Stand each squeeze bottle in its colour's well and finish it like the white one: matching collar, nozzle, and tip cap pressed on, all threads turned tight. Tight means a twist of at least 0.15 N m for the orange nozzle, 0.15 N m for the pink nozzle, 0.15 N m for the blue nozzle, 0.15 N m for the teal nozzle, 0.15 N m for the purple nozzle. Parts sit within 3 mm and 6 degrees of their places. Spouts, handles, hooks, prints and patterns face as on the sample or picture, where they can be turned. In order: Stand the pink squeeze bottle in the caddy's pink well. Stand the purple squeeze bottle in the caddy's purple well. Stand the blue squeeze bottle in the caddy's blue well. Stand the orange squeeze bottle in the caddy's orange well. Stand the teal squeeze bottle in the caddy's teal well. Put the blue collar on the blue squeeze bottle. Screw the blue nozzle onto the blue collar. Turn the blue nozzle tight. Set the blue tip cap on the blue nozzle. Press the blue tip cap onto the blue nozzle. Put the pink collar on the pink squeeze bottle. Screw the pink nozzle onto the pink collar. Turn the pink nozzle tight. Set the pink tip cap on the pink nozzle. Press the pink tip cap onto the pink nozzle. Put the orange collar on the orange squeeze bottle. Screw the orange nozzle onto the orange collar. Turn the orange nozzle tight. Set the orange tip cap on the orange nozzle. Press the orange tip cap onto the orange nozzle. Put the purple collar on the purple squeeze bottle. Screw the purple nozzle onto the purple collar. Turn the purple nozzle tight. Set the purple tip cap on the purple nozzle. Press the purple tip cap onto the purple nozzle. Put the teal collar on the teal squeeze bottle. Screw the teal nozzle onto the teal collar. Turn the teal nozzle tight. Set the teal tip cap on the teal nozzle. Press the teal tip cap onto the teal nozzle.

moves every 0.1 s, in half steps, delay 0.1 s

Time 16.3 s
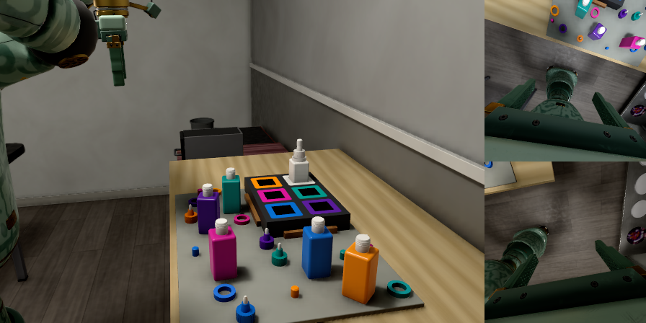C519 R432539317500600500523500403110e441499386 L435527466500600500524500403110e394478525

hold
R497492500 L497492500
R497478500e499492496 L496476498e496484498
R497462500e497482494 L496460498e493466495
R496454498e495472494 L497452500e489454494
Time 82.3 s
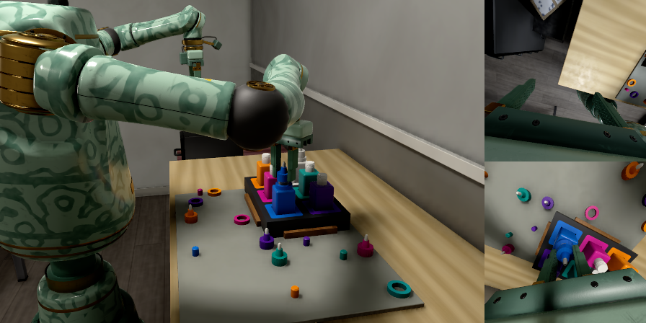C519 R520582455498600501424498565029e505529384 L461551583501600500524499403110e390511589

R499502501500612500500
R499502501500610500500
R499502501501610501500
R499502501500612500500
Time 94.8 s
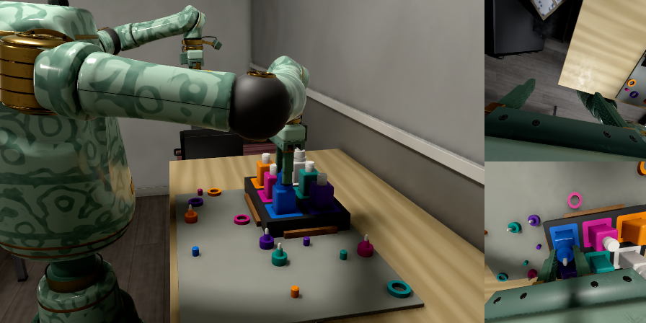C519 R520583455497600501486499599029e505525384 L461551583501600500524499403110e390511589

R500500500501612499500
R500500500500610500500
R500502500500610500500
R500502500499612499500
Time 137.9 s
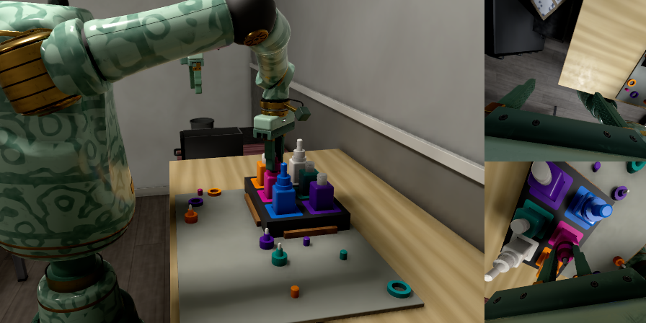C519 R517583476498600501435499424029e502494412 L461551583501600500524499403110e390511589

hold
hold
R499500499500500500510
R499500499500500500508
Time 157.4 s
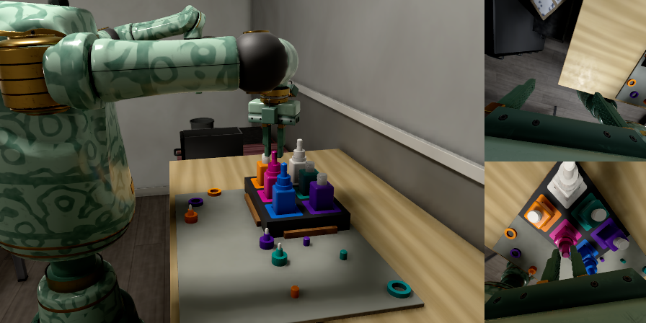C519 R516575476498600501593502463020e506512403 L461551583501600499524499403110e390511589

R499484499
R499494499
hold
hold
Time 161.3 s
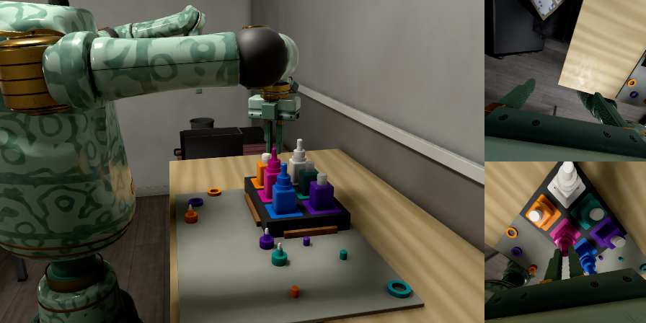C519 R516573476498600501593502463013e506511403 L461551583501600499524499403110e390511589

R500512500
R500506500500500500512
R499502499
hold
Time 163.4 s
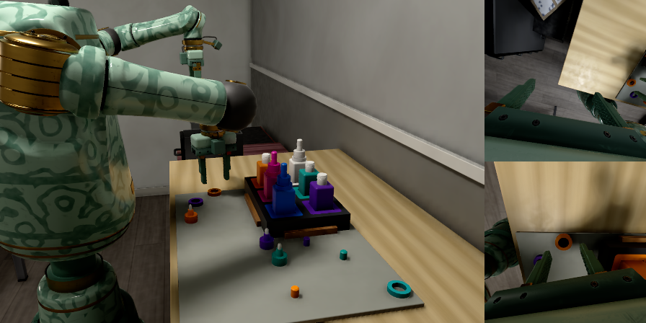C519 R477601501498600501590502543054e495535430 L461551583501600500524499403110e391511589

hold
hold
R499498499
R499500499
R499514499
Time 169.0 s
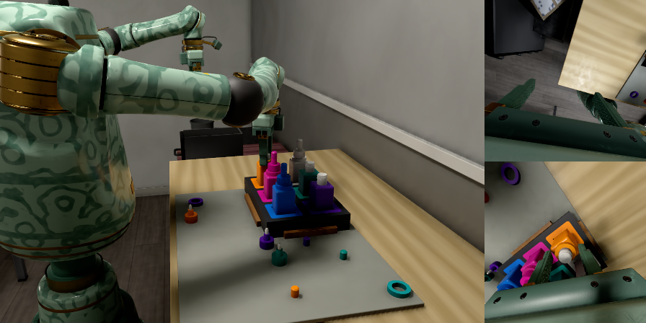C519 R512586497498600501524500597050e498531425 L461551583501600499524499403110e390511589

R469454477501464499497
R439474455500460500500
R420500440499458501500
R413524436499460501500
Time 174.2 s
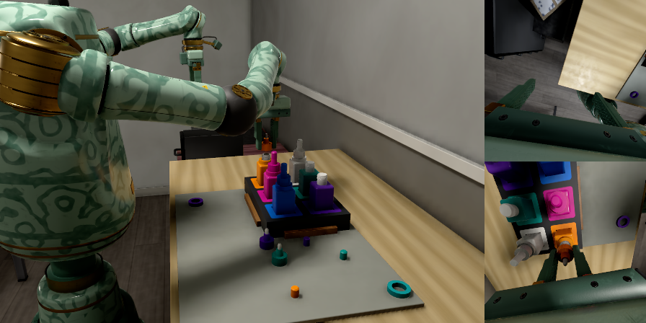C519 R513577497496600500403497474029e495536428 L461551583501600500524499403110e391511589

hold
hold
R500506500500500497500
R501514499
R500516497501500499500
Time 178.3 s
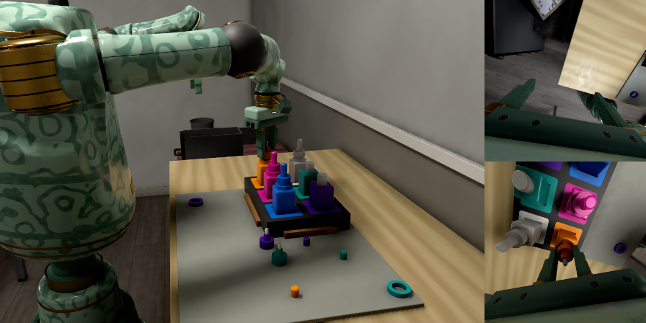C519 R513582497497600501424498435029e499509427 L461551583501600500524499403110e390511589

R499502499500498500510
R499502499500498500508
hold
hold
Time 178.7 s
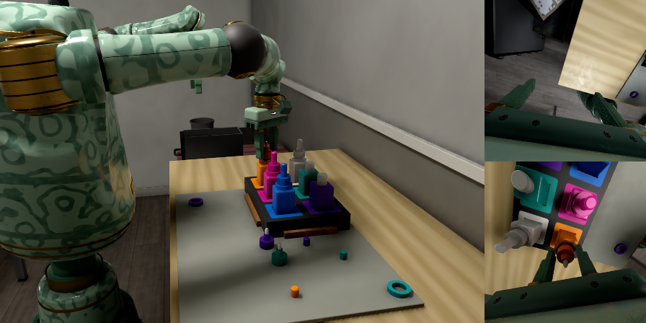C519 R513583497498600500424498435037e499510427 L461551583501600499524499403110e391511589

R499498499500492500500
R500498500500454500500
R500498500500412497500
R500500500500392497500
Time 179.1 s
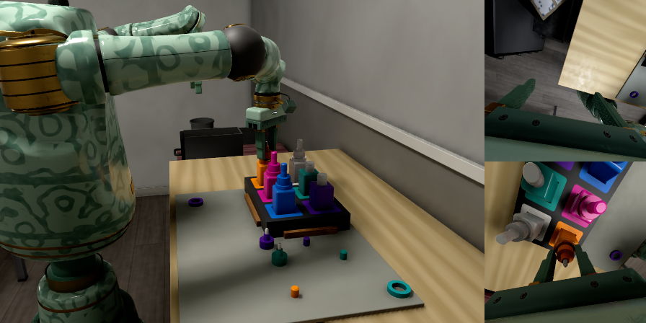C519 R513583497498600500441499419037e499511427 L461551583501600499524499403110e390511589

R499500499499390499500
R500498497497388500500
R501498499499388501500
R500500500500390500500
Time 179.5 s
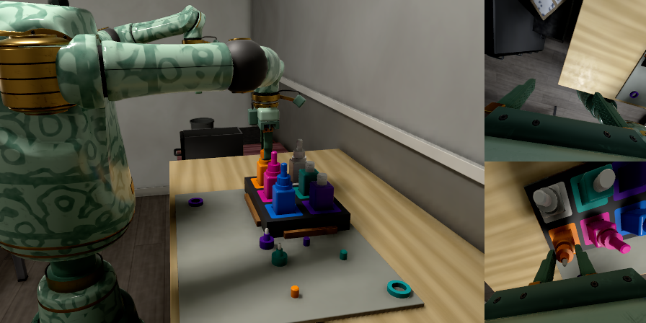C519 R513582497499600500520500402037e500516426 L461551583501600499524499403110e390511589

R499500499500388500500
R499500499499388499500
R500500500499390499500
R499498501500388500500
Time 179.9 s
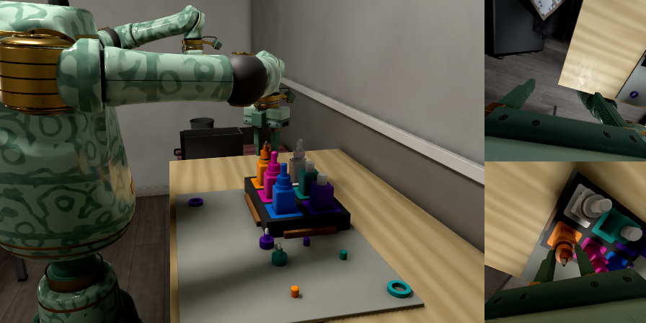C519 R513582497499600501586501449037e500521425 L461551583501600499524499403110e390511589

R497498500500388500500
R499500499500390500500
R500500500499390499500
R499500501499388499500
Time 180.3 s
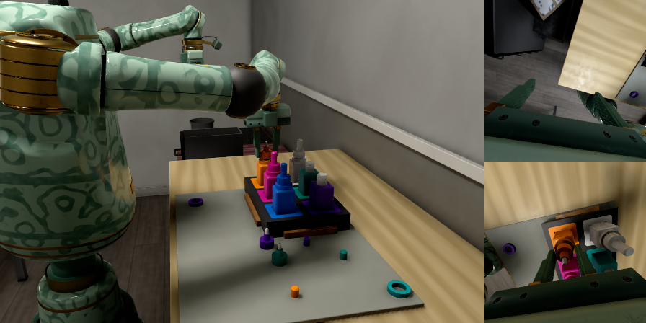C519 R513582497498600502596501529037e499526424 L461551583501600499524499403110e390511589

R497498500500388500500
R499498499500390500500
R500498500499388499500
R499498501499388499500
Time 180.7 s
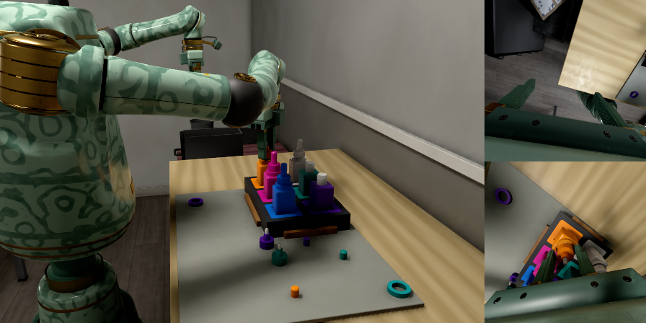C519 R513582497498600502543499590037e498531425 L461551583501600500524499403110e390511589

R497500500500390500500
R499500499500390500500
R499498499500396500500
R500498500500434500500
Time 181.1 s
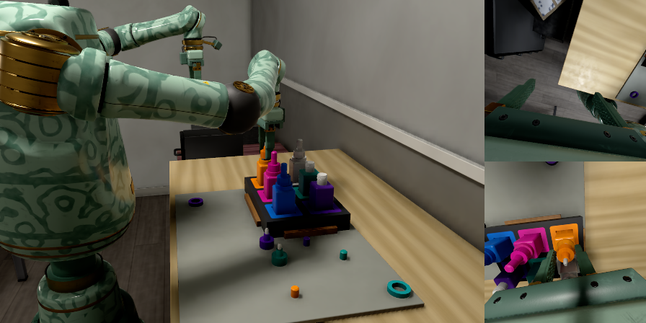C519 R513582497497600501462498593037e497534426 L461551583501600500524499403110e390511589

R500500500
hold
R499500499500500500477
hold
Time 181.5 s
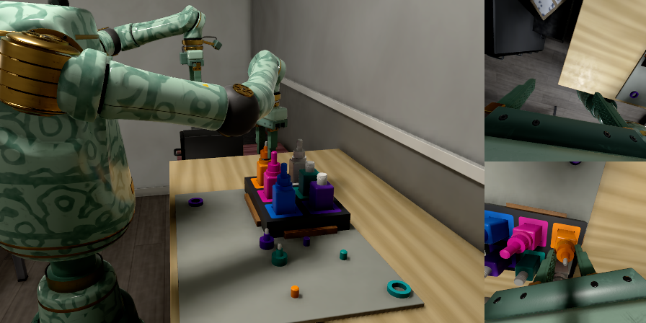C519 R513582497497600501445497584032e496536427 L461551583501600499524499403110e390511589

hold
hold
R500498500500508500500
R500500500500546500500
R500500500500588500500
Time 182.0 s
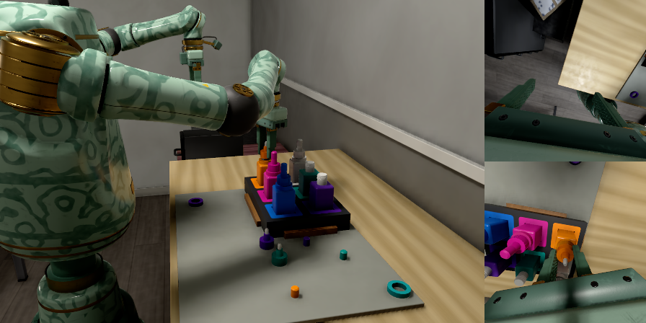C519 R513582497497600501447497585029e496535427 L461551583501600499524499403110e390511589

R500500500501608499500
R500500500501612499500
R500500500500612500500
R500500500500612500500
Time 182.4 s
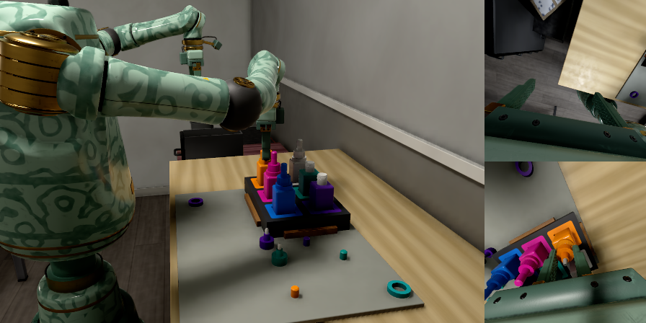C519 R513582497498600502517499599029e498532426 L461551583501600500524499403110e390511589

R500500500501612499500
R500500500501610499500
R501500499500610500500
R501500499500612500500
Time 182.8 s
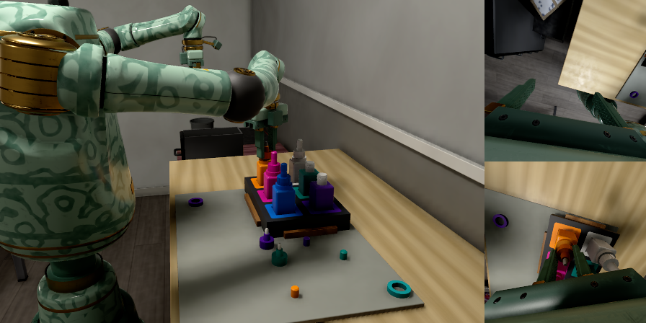C519 R513582497498600501584501554029e499528425 L461551583501600500524499403110e390511589

R500500500500612500500
R500500500501612499500
R500500500501610499500
R500500500500612500500
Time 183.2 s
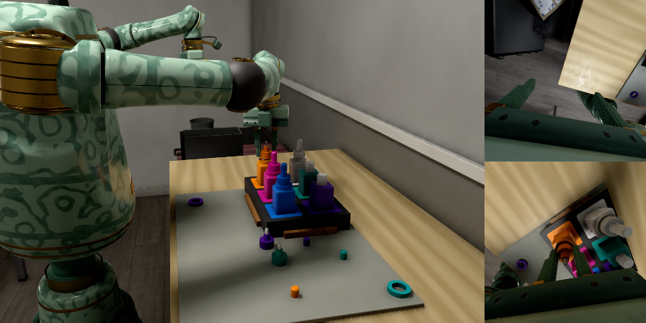C519 R513582497498600501596502474029e500523425 L461551583501600500524499403110e390511589

R500500500500612500500
R500500500501610499500
R500500500501610499500
R500500500501612499500
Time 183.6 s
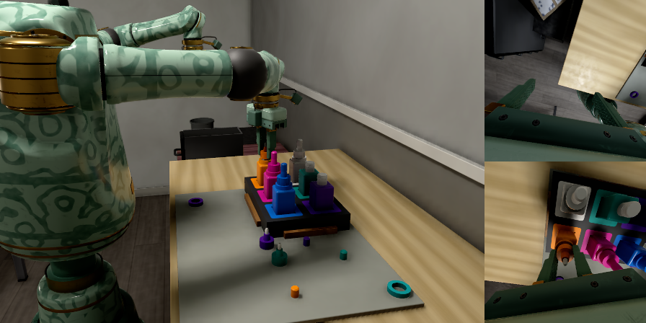C519 R513583497498600501546501411029e500519426 L461551583501600500524499403110e390511589

R500500500501612499500
R500500500501612499500
R500500500501610499500
R500500500501604499500
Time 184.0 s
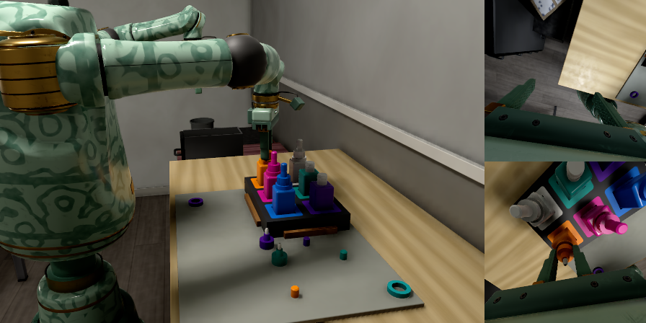C519 R513583497498600500465500406029e500514426 L461551583501600500524499403110e390511589

R500500500501564499500
R500500500501524499500
hold
hold
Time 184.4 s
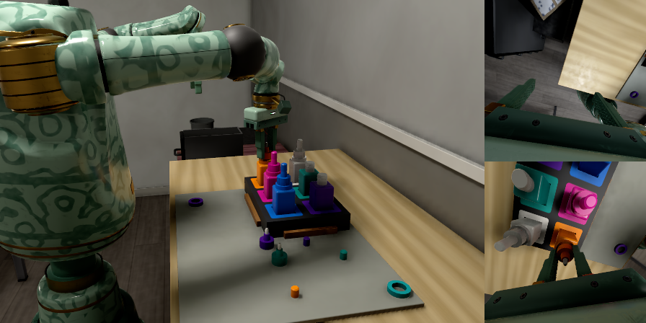C519 R513583497498600500424499435029e499510427 L461551583501600500524499403110e390511589

R500500500500498500510
R500500500500500500508
hold
R500498500
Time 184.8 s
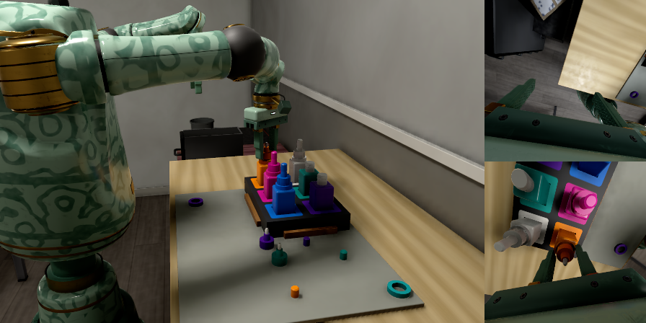C519 R513583497498600500424498435037e499511427 L461551583501600499524499403110e390511589

R500498500501492499500
R500498500500452500500e500504497
R499500499500412500500
R499500499500392500500
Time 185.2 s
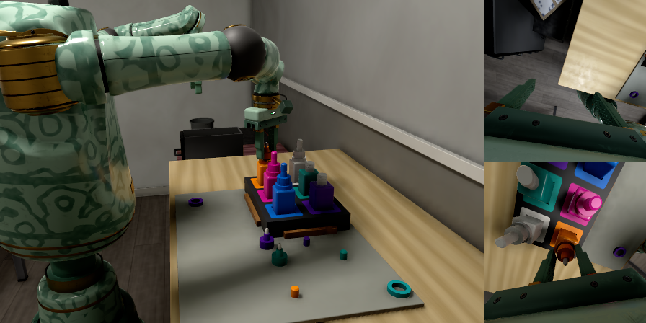C519 R513583497498600500434499425037e499511427 L461551583501600499524499403110e390511589

R499500499499388499500
R500500500499388499500
R500500500499390501500
R500500497499390501500
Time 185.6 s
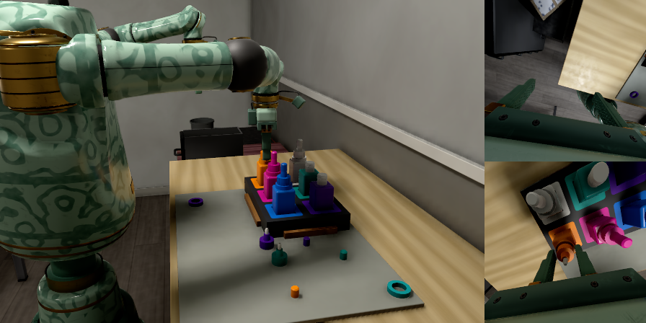C519 R513583497499600501510501401037e500516426 L461551583501600499524499403110e390511589

R500498497499390499500
R499498499499388499500
R499500501500388500500
R500500500500388500500
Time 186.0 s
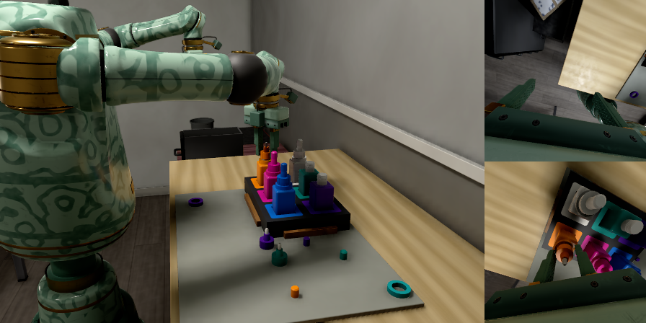C519 R513583497499600501580501440037e500522425 L461551583501600499524499403110e390511589

R500500500500390500500
R499500499500390500500
R497498500499390499500
R499498499499388499500
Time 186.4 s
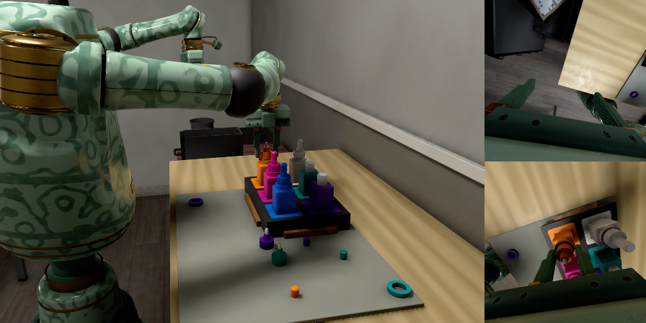C519 R513583497498600502598502519037e499527425 L461551583501600499524499403110e390511589

R499500499500388500500
R500500500500390500500
R500500500500390500500
R500498500500388500500
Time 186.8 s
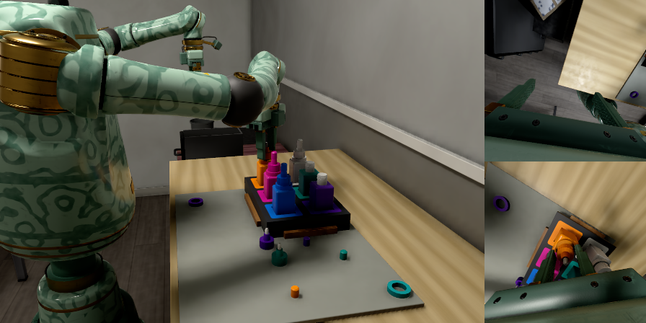C519 R513583497498600502552500586037e498531425 L461551583501600499524499403110e390511589

R499500499500388500500
R499500499500390497500
R497500500501398499500
R499498501500434500500
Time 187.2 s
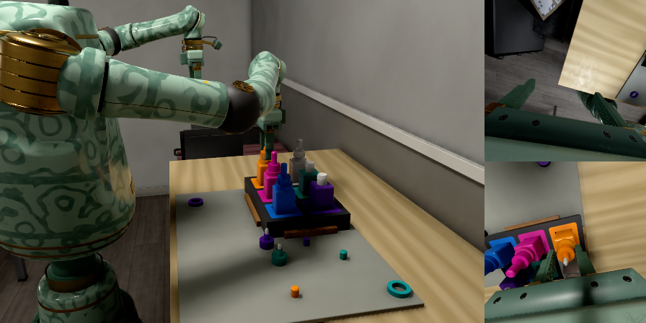C519 R513583497497600501472498596037e497535426 L461551583501600499524499403110e390511589

hold
hold
R499500499500500500477
hold
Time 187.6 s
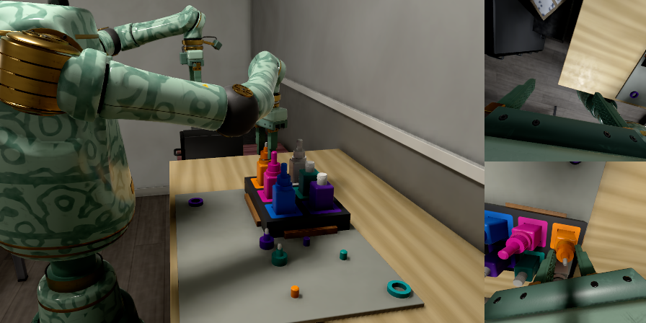C519 R513582497497600501445497584037e496536427 L461551583501600499524499403110e390511589

hold
hold
R499498499500508500500
R499500499500546500500
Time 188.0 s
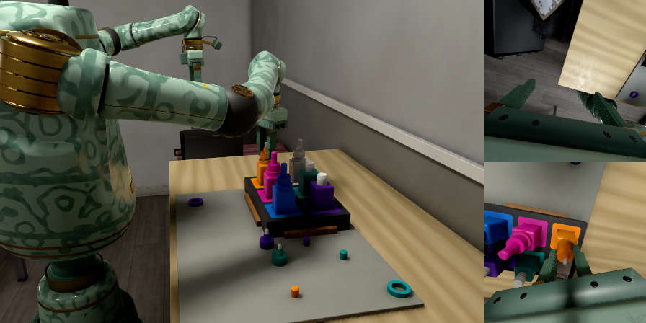C519 R513582497497600501446497584029e496536427 L461551583501600499524499403110e390511589

R500500500500588500500
R500500500500608500500
R500500500500610500500
R500500500500610500500
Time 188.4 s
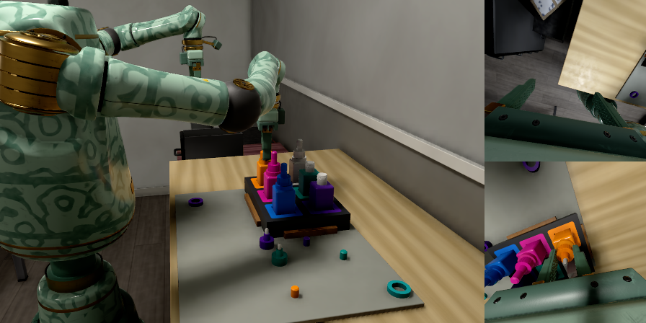C519 R513583497497600502507499600029e497533426 L461551583501600500524499403110e390511589

R500500500500612500500
R500500500500612500500
R500500500500612500500
R500500500500612500500
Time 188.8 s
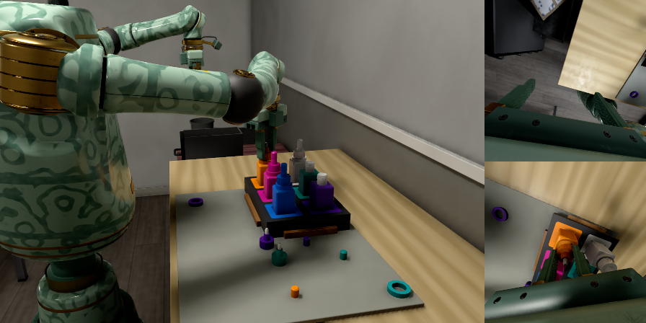C519 R513583497498600501578501562029e498529425 L461551583501600500524499403110e390511589

R500500500501610499500
R500500500501610499500
R501500499500612500500
R500500500500612500500
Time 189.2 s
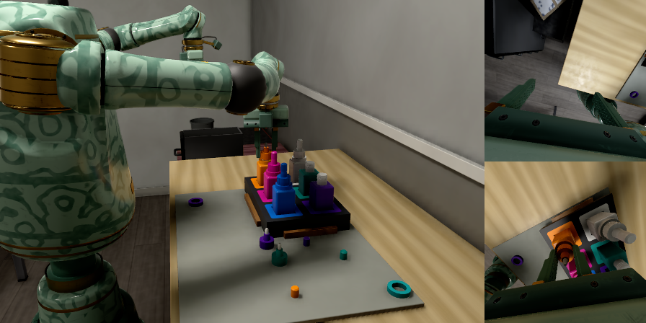C519 R513583497499600501600501494029e499525425 L461551583501600500524499403110e390511589

R500500500501612499500
R500500500501610499500
R500500500501610499500
R500500500501612499500
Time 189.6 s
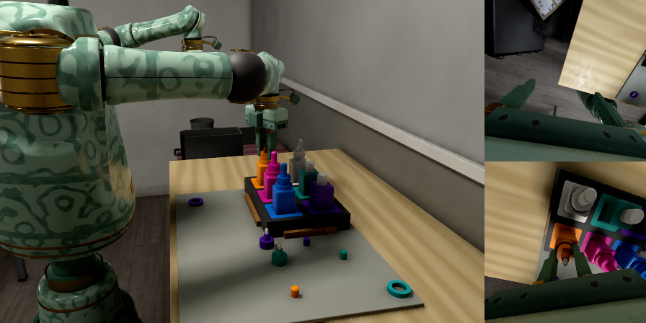C519 R513583497498600500555501416029e500520425 L461551583501600500524499403110e390511589

R500500500501612499500
R500500500501612499500
R500500500503610500500
R499500501503610500500
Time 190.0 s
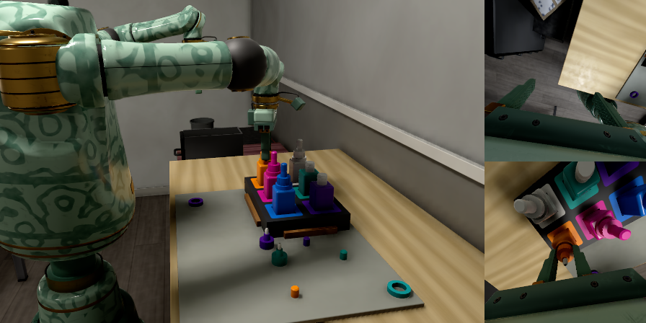C519 R513583497498600500475500403029e500515426 L461551583501600500524499403110e390511589

R499500501501604499500
R499500501501566499500
hold
hold
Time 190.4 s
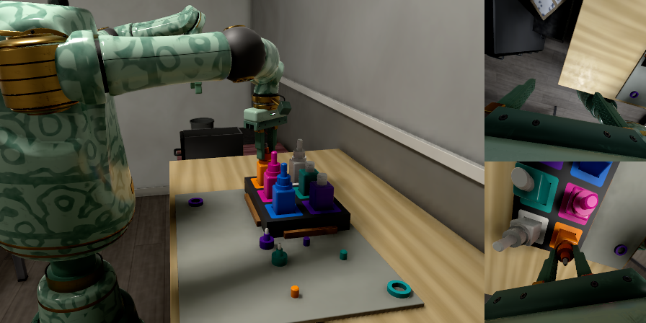C519 R513583497498600500424499435029e499511427 L461551583501600500524499403110e390511589

hold
R501500501501500501510
R501500501501500501508
hold
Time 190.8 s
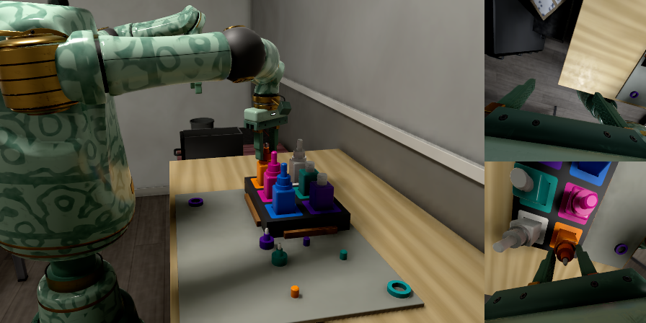C519 R513583497498600500424498435039e499511427 L461551583501600500524499403110e390511589

R499498499
R499498499501476499500
R500498500499432499500
R500500500499400499500
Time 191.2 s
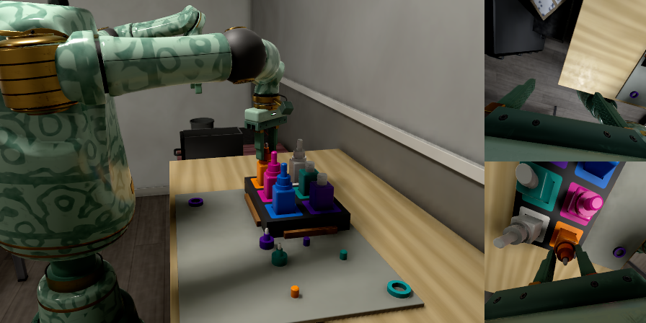C519 R513583497498600501434499425037e499512427 L461551583501600499524499403110e390511589

R499500499500390500500
R500500497500388500500e503518497
R500500497499388499500
R500498500499388499500
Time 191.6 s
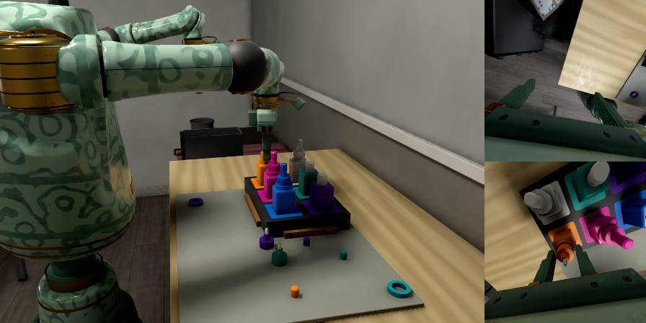C519 R513583497498600501510501400037e500516426 L461551583501600500524499403110e390511589

R500498500500388500500
R499500499499390501500
R499500499499390499500
R500500500499388499500
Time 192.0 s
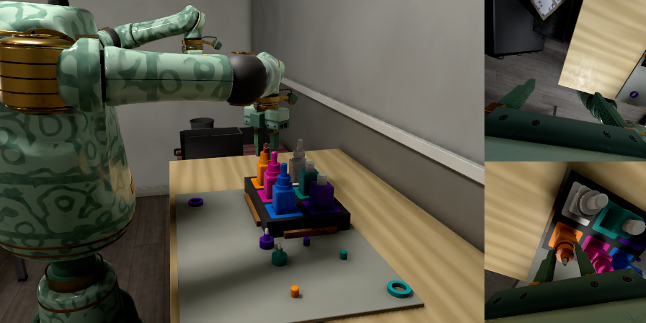C519 R513583497498600501580502440037e500521425 L461551583501600499524499403110e390511589

R501500499499388499500
R499500499500390500500
R499498499500390500500
R499500499500390500500
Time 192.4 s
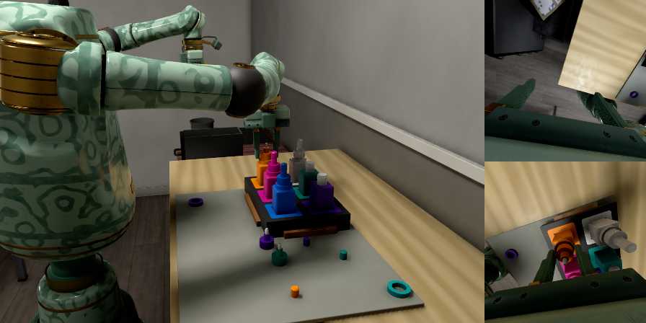C519 R513583497498600502598501519037e499526425 L461551583501600499524499403110e390511589

R499498501500388500500
R499500501499388499500
R500500500499388499500
R499500499500390500500
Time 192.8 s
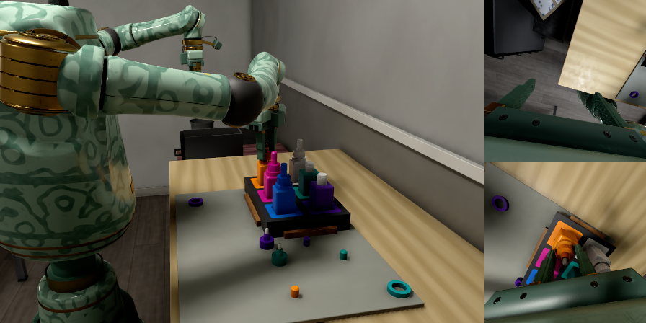C519 R513583497498600501552500586037e498531425 L461551583501600499524499403110e390511589

R499498499500390500500
R499498499500388500500
R500498500500388500500
R499500501500414500500
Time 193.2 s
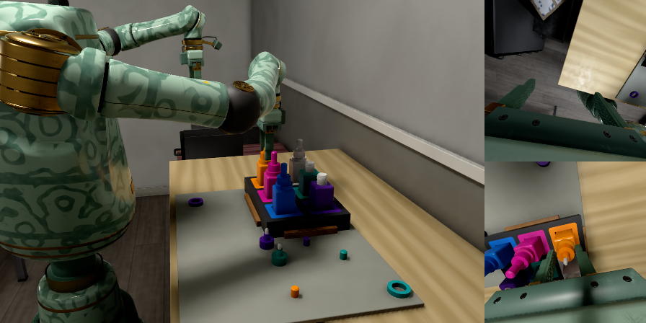C519 R513583497497600501471498596037e497534426 L461551583501600499524499403110e390511589

R499500499501458499500
R499500499
R499500499500500500500
R500498500500502500477
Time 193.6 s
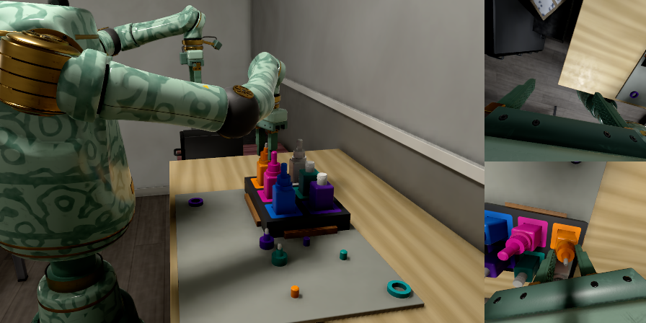C519 R513583497497600502445497583037e496536426 L461551583501600500524499403110e390511589

R500498500
R500498500500500500500
hold
R500498500500524500500
R500500500500570500500
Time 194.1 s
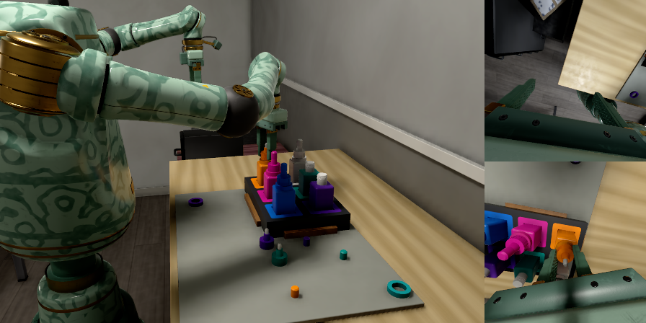C519 R513583497497600501445497584029e496536426 L461551583501600500524499403110e390511589

R499500499500600500500
R499500499501610499500
R500500500500610500500
R500500500500612500500
